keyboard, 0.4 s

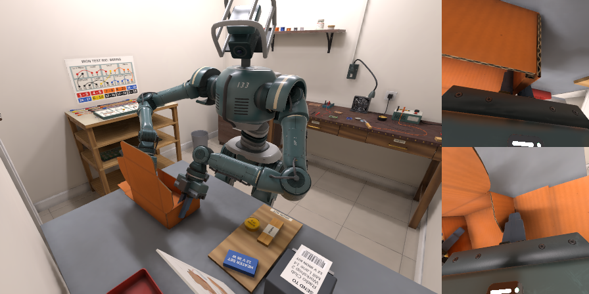R -311 518 696, -4 80 -60, -70 41 59, 0. L -138 518 556, -38 82 -44, 76 0 -65, 9. Base. Camera 551, 0 44 90, 100 0 0

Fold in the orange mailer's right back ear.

R> d20 r4 s44 i3 e2 j11 L> x9
